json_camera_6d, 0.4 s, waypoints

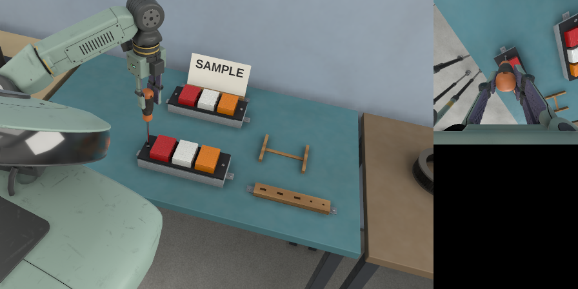R -183 -122 1050, -10 71 70, 66 -48 58, 31. Base. Camera 894, 10 -71 -70
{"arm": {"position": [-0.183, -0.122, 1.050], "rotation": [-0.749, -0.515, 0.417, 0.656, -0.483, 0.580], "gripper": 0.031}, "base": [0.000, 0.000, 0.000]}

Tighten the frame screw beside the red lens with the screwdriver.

{"arm": {"position": [-0.183, -0.123, 1.051], "rotation": [-0.833, -0.442, 0.333, 0.545, -0.550, 0.633], "gripper": 0.000}, "base": [0.000, 0.000, 0.000]}
